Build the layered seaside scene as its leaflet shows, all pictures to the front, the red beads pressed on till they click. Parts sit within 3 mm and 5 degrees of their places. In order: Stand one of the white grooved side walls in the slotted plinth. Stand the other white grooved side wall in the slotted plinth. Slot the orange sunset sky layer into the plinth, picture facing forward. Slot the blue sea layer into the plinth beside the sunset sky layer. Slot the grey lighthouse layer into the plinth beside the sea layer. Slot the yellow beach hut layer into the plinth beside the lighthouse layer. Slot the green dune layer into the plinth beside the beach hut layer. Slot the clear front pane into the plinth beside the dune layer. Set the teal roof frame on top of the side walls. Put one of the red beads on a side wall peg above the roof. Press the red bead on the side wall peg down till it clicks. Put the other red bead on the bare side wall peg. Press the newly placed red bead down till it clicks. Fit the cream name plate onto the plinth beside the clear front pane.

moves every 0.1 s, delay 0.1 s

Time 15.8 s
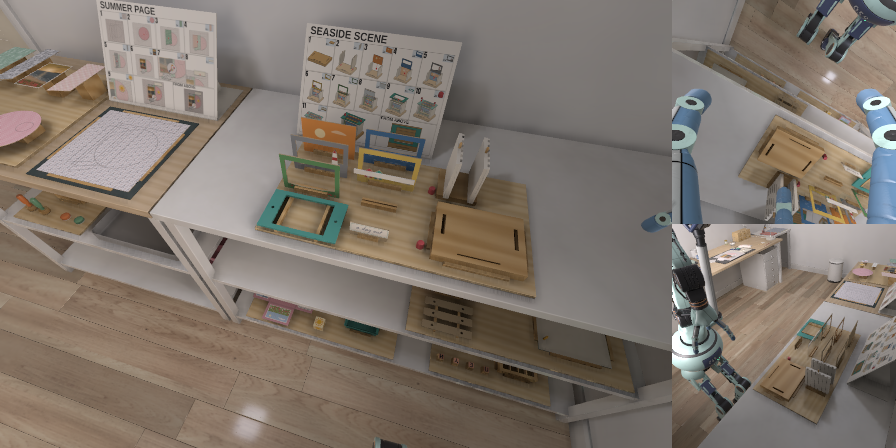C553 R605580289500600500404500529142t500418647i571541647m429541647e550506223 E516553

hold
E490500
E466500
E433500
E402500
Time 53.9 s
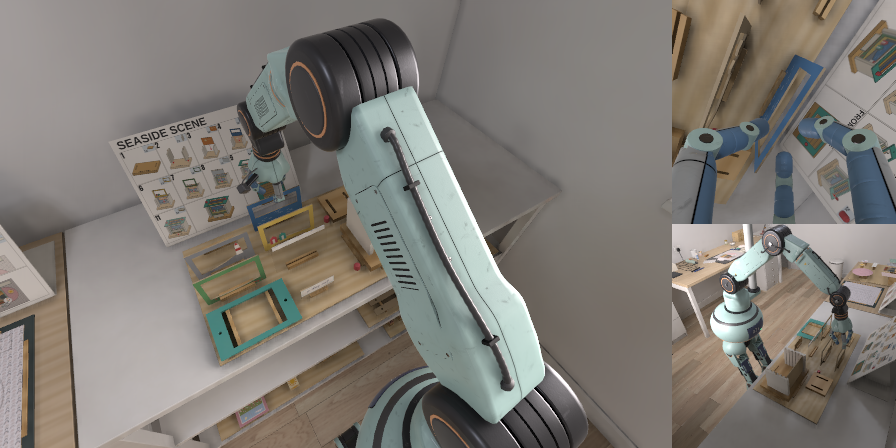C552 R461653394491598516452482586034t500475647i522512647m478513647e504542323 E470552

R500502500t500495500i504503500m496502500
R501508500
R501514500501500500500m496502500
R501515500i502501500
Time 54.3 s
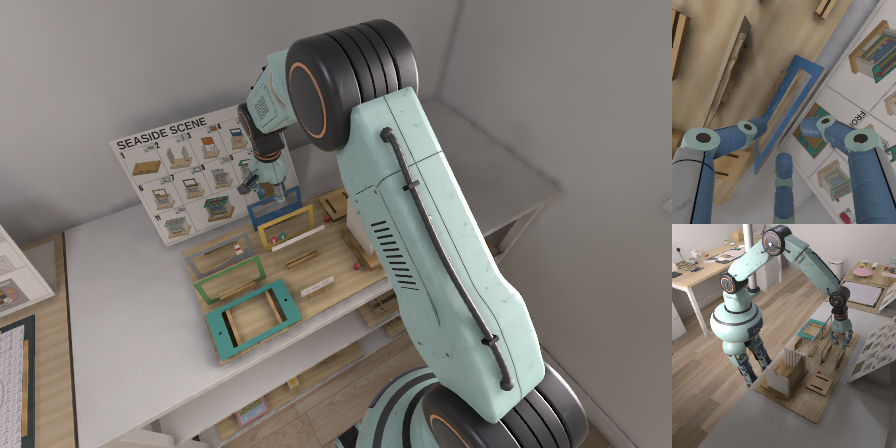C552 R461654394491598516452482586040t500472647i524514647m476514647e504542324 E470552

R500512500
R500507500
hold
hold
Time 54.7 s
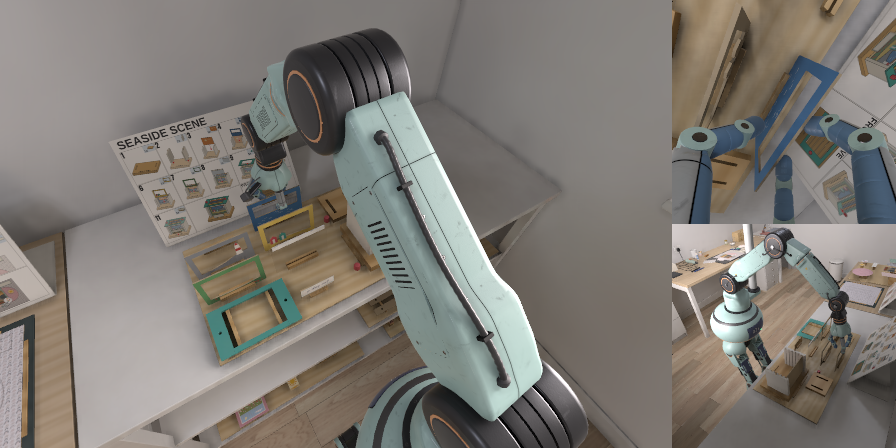C552 R461659394491598517452481586044t500470647i526515647m474515647e503544325 E470552

hold
Rt500507502i495497501m506497501
Rt500509501
Rt500510501i494496501m506497501
Rt500513498i493495500m508496500
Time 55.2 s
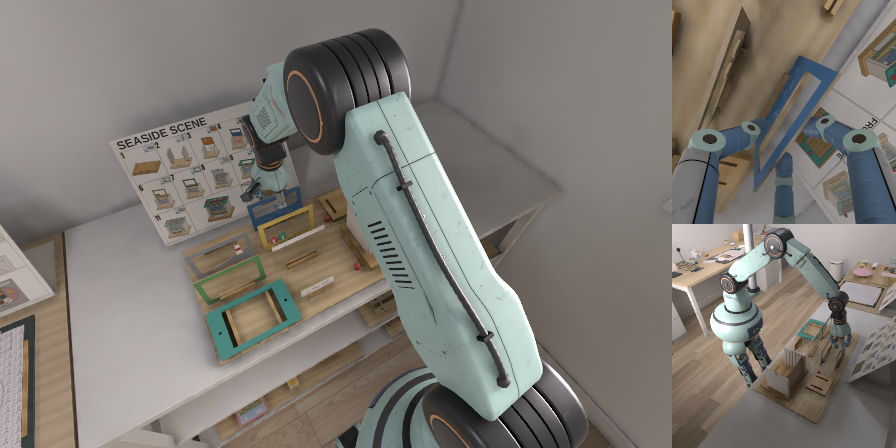C552 R461659394491598517452481586033t500477648i522513648m478513648e503544325 E470552

Rt500514497i492495499m508495499
Rt500515496
Rt500512496
Rt500509496i498499499
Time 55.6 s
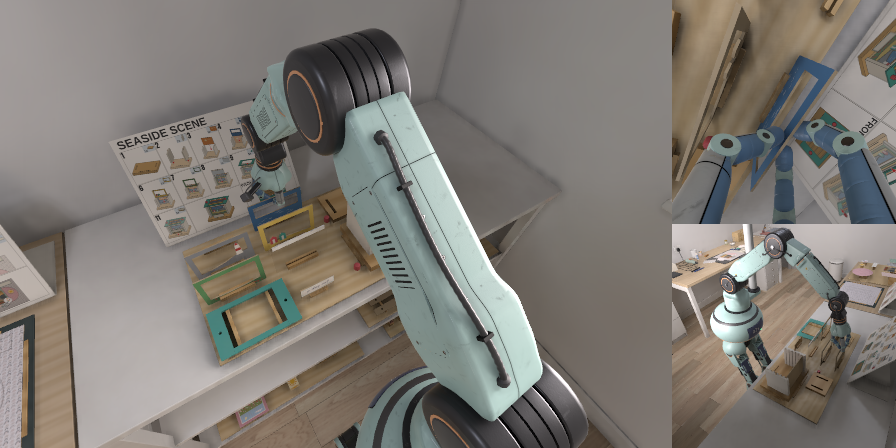C552 R461659394491598517452481586012t500492645i515509647m486509647e503544325 E470552

Rt500513494i497498499m502497499
Rt500515493i496496498m503496498
Rt500514493i495493497m503493497
Ri494490496m504490496
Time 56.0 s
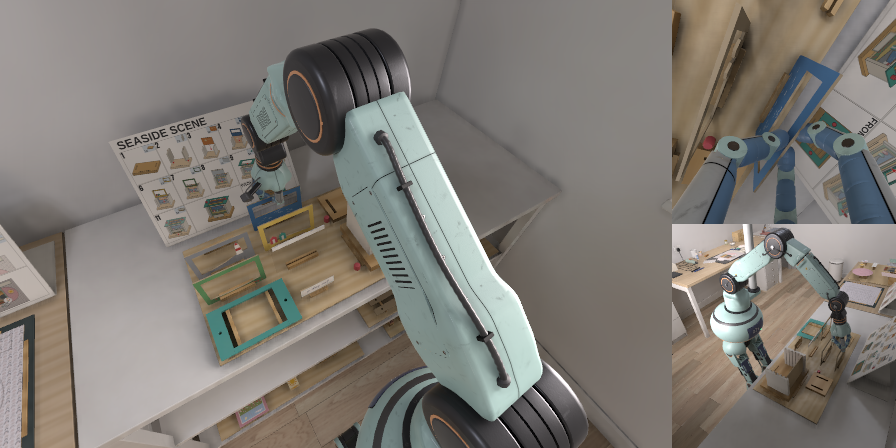C552 R461659394491598517452481586010t500497644i514511647m486511648e503544325 E470552

R500499500i494486495m504487495
R500491500i493484494m505485494
R500480500
R500466500
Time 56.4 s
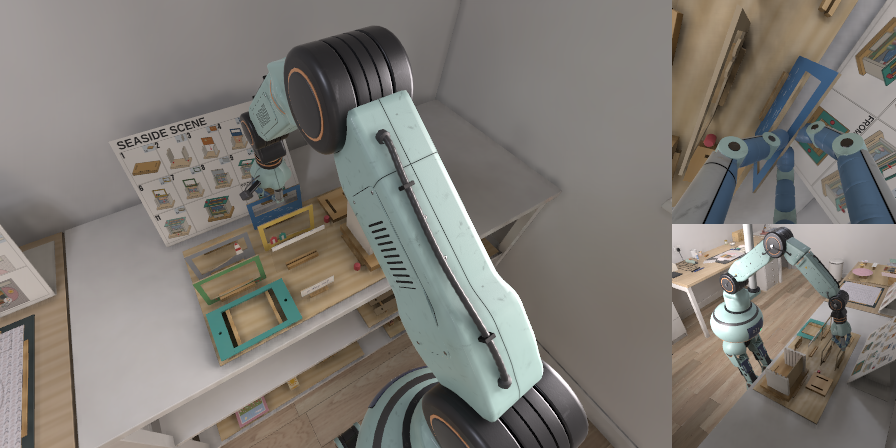C552 R461657394491598517452481586009t500496645i514509647m486510647e503544324 E470552

R500454500i500498499m501498500
R500448500i500497498m502496499
R500446500i499495498m502495499
R505450500i498490497m503490498
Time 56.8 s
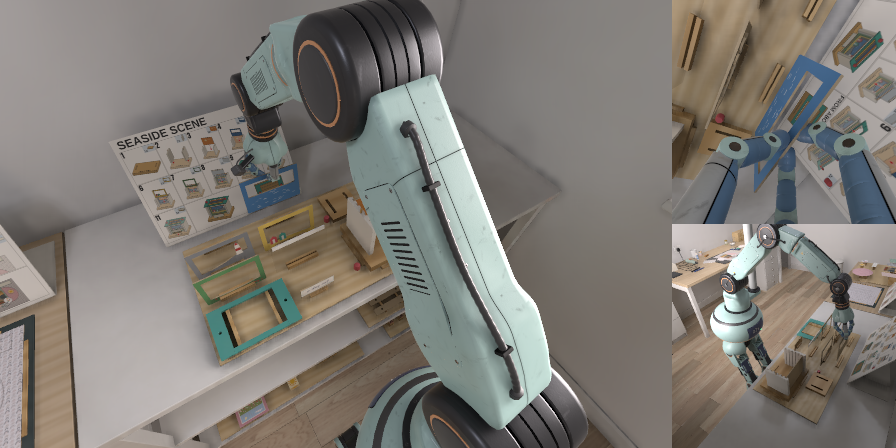C552 R461636394490598517452481586010t500498644i514512647m486512648e507535319 E470552

R512456499i497486496m503486496
R527470498500500499500i495485496m505485495
R541484498500500498500
R549492497
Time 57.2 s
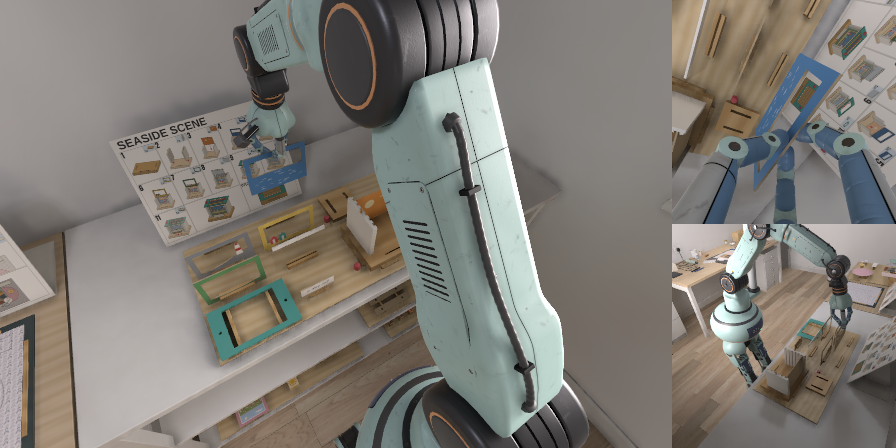C552 R470620393491598517452481586009t500497645i514510647m486510648e513527313 E470552

R552496496500500499500
R553498496500500498500
R554498497
R554497497501500498500
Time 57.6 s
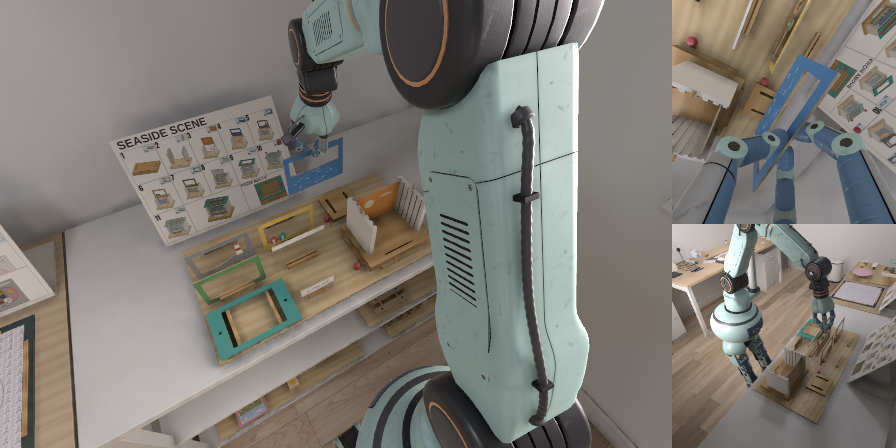C552 R492618392493598517452481586009t500496645i514509648m486509648e523520307 E470552

R554496496
R554497496500500498500
R553498497500500498500
R546501497
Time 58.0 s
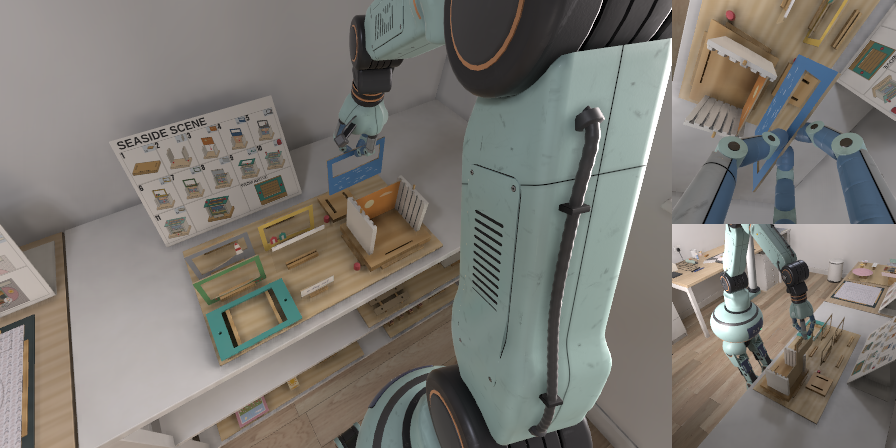C552 R516617390494598518451481585009t500496645i514509648m486509648e532516302 E470552

R539505497501500498500
R524512498
R511515500
R503510501
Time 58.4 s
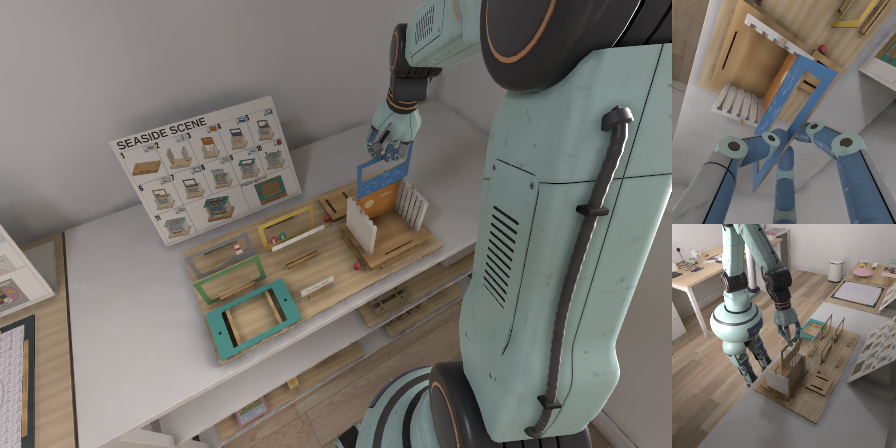C552 R531620389496598519451481585009t500496645i514509648m486509648e537515301 E470552

R500503500
hold
hold
R499503501
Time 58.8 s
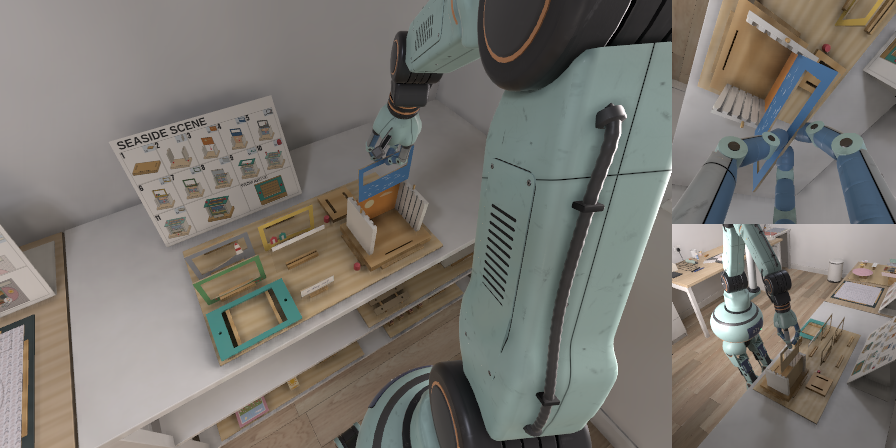C552 R531622389496598519451481585009t500496645i514509648m486509648e537515302 E470552

R499506501500501500500
R499508500
R500508500
R499507499
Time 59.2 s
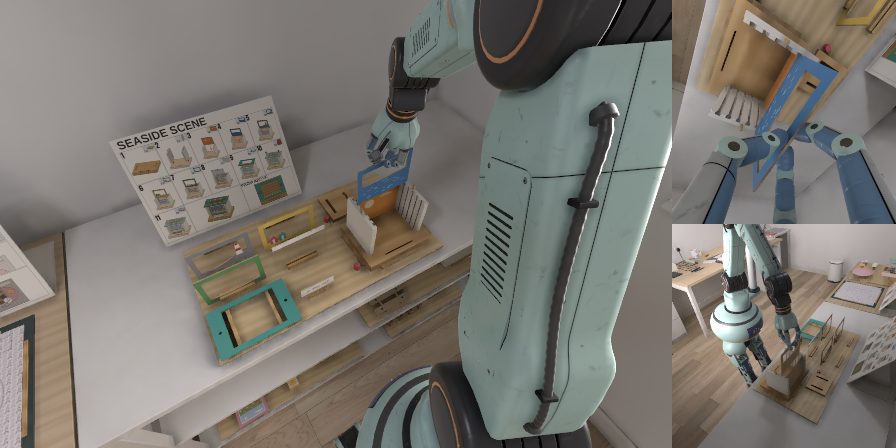C552 R531624389496598519452481585009t500496645i514509648m486509648e537516303 E470552

R498505499
R499506499
R501508500500500501500
R501505501
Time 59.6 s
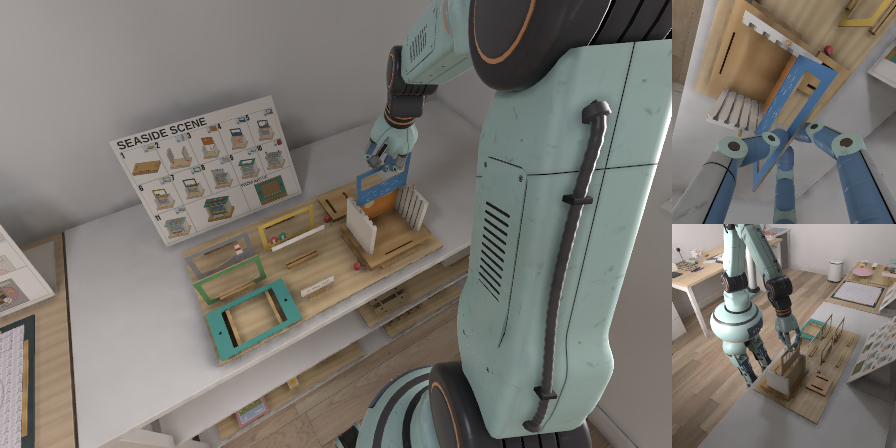C552 R530627388496598519452481586009t500496645i514509648m486509648e537516305 E470552

hold
R500500500
hold
R500501500
R502507501499500502500
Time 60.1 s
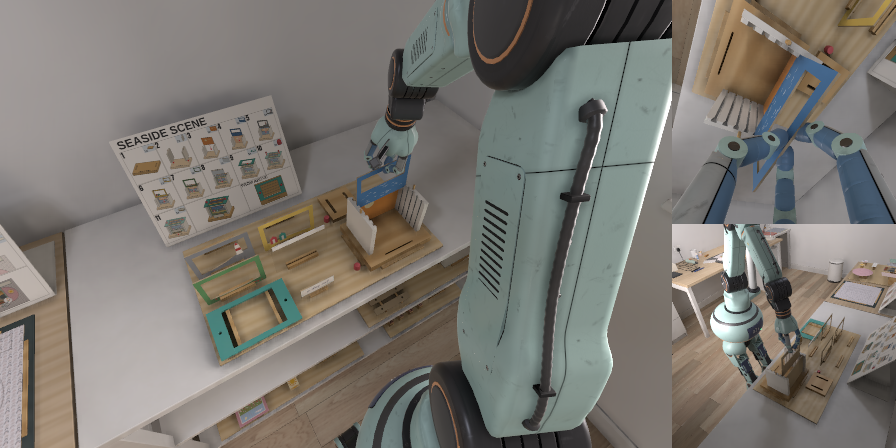C552 R531628389495598519452481586009t500496645i514509648m486509648e537517305 E470552

R503515502498500503500
R503523503498500503500
R502528502499500502500
R502532501
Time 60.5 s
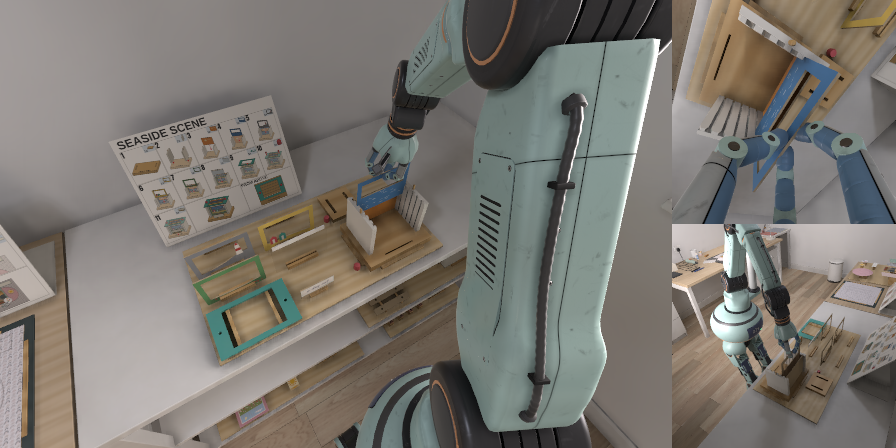C552 R531636389492598517453481586009t500496645i514509648m486509648e537519310 E470552

R501532500
R500529500
R500523500
R500517500
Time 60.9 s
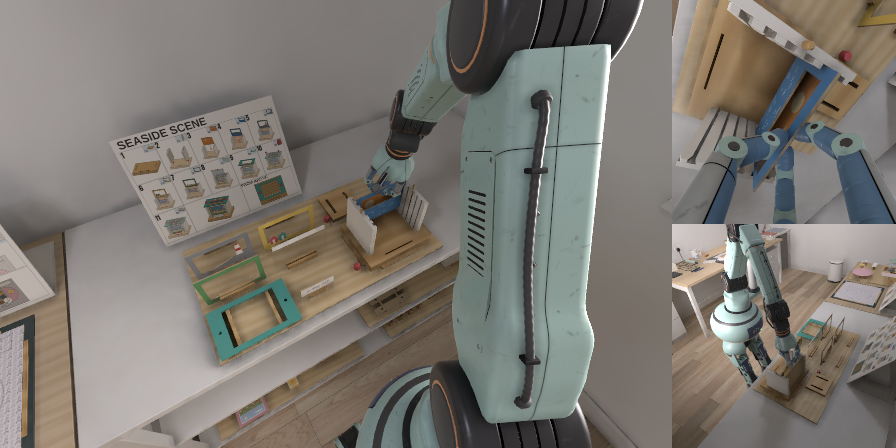C552 R532649389491598517453481586009t500496645i514509648m486509648e537525317 E470552

R500513500
R500507500
hold
hold
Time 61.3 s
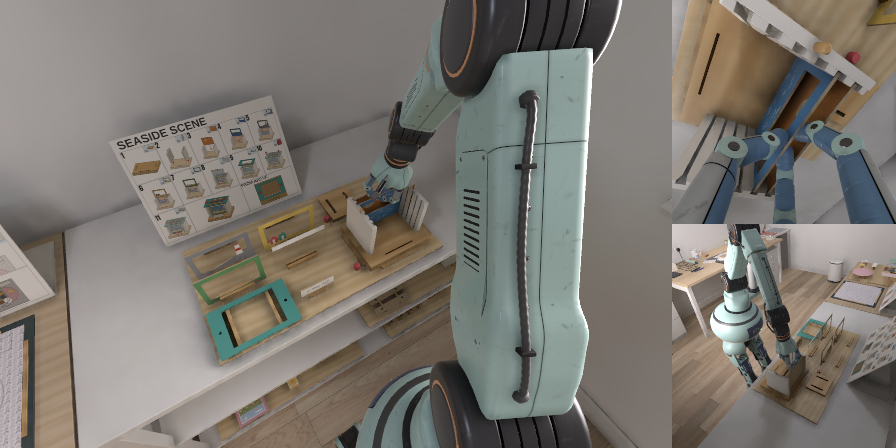C552 R532654389491598517453481586009t500496645i514509648m486509648e537527321 E470552

Rt500510494i500499499m500499499
R500500499t500503498i500499500m500499500
R501500499t500499500i501500500m499500500
R501498499t500496501i503500500m497500500
R500491500t500494501i505501500m495501500
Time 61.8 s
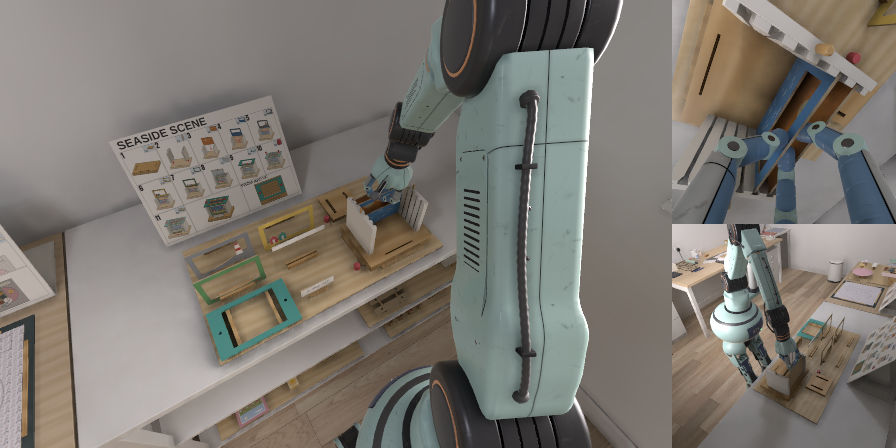C552 R532654389491598517453481586010t500496645i514511648m486511648e537527321 E470552

R500482500t500479500i513505499m487505499
R499474500t500482500i513505498m488505498
R497471500t500487500i505502499m495502499
R487477497i498499500m501499500
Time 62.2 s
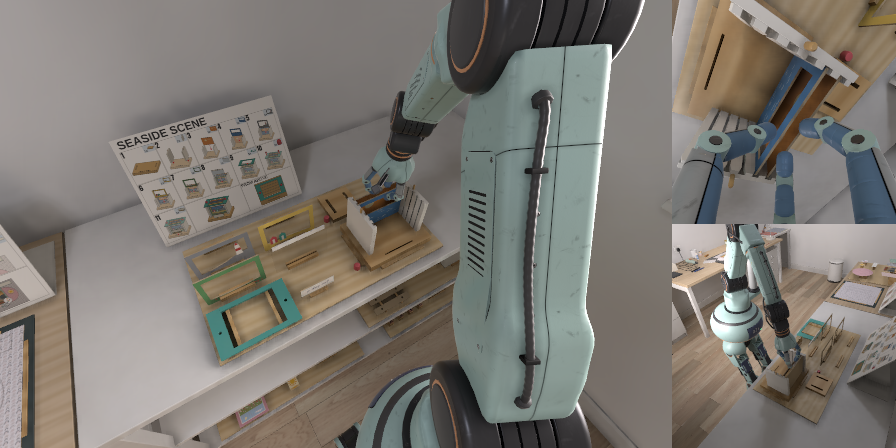C552 R532647389491598517453481586035t500479646i524514647m476514647e538524316 E470552

R475486492m504497500
R460494487
R449499483
R444502480
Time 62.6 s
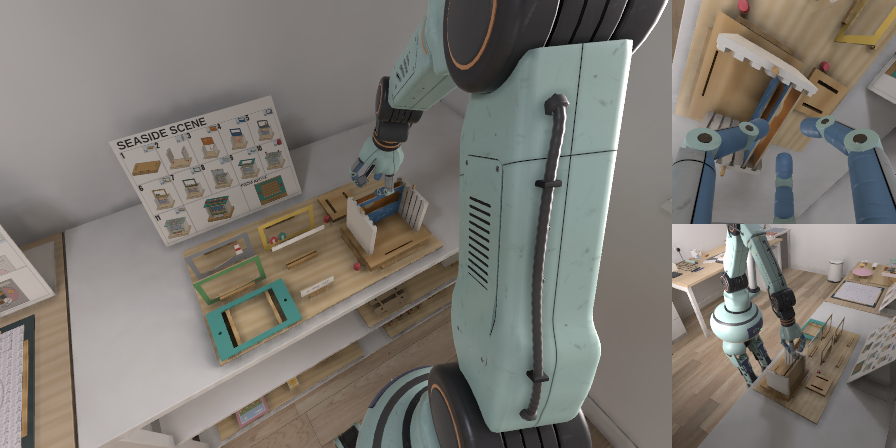C552 R521639386492598517453481586035t500475646i522513647m478513647e533520311 E470552

R442502480
R443502480
R443503479
R442503480
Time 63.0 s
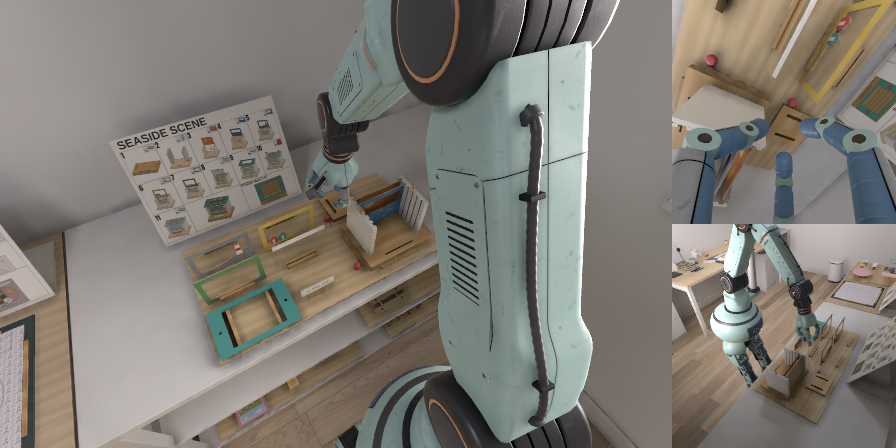C552 R496640378492598517453481586034t500475646i522513647m478513646e524520307 E470552

R443502480
R443502480
R443502480499499501500
R443502480
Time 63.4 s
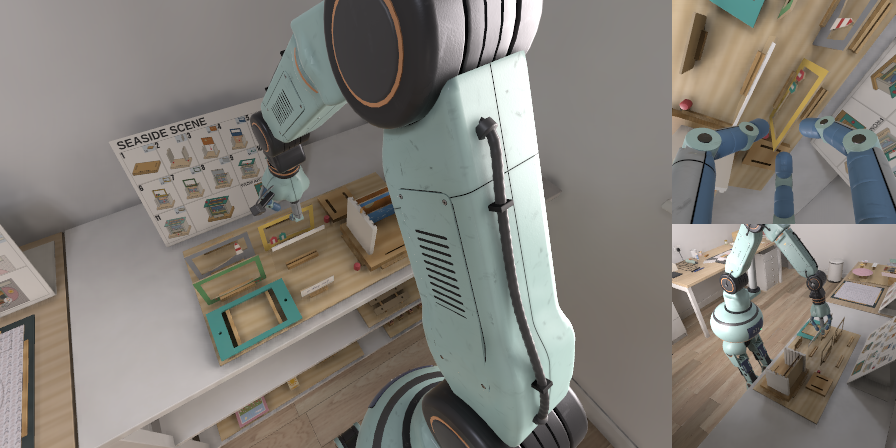C552 R471641369492598517453481586034t500475646i522513647m478513646e513522305 E470552

R443502480
R444503480500500501500
R446504481
R457512485
